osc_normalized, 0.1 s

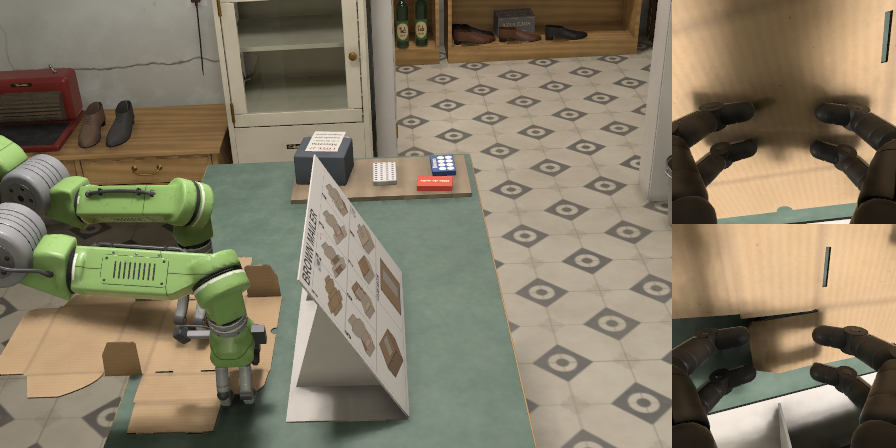R 653 -140 17, 1 28 -96, 1 96 28, 48, tips 19 -34 131, 18 30 131, -18 30 130, -18 -33 131. L 565 41 1, 1 -1 -100, 25 97 -1, 46, tips 19 31 131, 18 -31 130, -18 -31 130, -18 32 130. Base. Camera 898 -1300 949, -6 87 -49, 100 3 -6

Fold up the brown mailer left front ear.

[-0.001, 0.019, 0.055, 0.077, -0.001, -0.007, 0.47, -0.003, 0.008, -0.001, 0.000, 0.000, 0.000, 0.000, 0.000, 0.000, 0.000, 0.000, 0.000, 0.000, 0.000, 0.000, 0.000, 0.000, 0.000, 0.15, 0.000, 0.000, 0.000, 0.000, 0.000, 0.000, 0.000, 0.000, 0.000, 0.000, 0.000, 0.000, 0.000, 0.000, 0.000]
